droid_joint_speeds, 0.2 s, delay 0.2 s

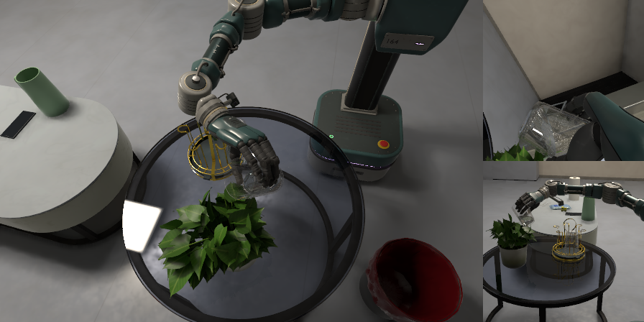R joints 102 58 -104 57 -11 57 67, 699 -313 313, 64 34 -69, 8 86 50, 66, tips 15 4 124, 21 85 125, 5 86 125, -12 86 122, -28 90 109. Torso joints 312. Camera 971 -234 808, -51 -20 -83, -26 96 -7

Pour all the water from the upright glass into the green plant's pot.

[-0.04, -0.17, 0.02, -0.34, 0.09, 0.14, 0.21, 0.46, 0.005, 0.001, 0.000, 0.005, 0.005, 0.001, 0.000, 0.000, 0.000, 0.000, 0.000, 0.000, -0.005, 0.005, 0.001, 0.000]
